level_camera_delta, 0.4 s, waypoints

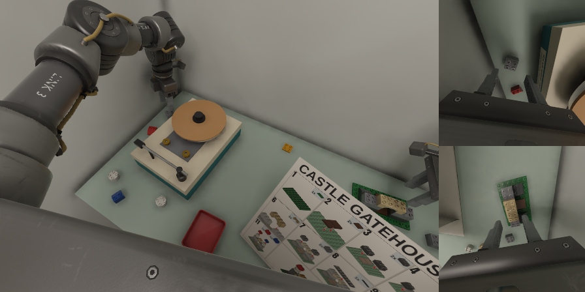R 496 493 194, 0 100 0, 39 0 92, 43. L -208 556 590, -11 99 -8, 58 -1 -81, 55. Base. Camera 628, 0 82 57, 100 0 0

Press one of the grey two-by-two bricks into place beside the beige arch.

R500500499 L499526504500505501500 B500500500
